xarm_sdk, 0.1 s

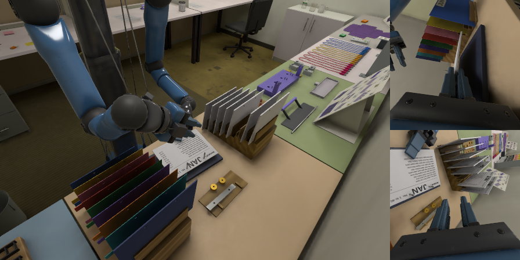R 556 -39 239, 9 78 -62, 7 61 79, 26. L 429 13 56, 60 -80 -7, -10 1 -100, 8. Base. Camera 869 -364 656, -50 53 -68, 70 72 5
right.set_servo_cartesian([556.2, -38.6, 238.8, 128.0, 0.1, 173.3])
right.set_gripper_position(236)
left.set_servo_cartesian([428.8, 13.2, 56.3, -93.8, -4.1, -142.9])
left.set_gripper_position(74)
base.move(0.0, 0.0, 0.0)

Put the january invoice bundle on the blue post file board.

right.set_servo_cartesian([556.1, -38.7, 238.8, 128.0, 0.1, 173.3])
left.set_servo_cartesian([428.6, 13.2, 56.5, -93.8, -4.2, -142.9])
left.set_gripper_position(363)
base.move(0.0, 0.1, 0.0)
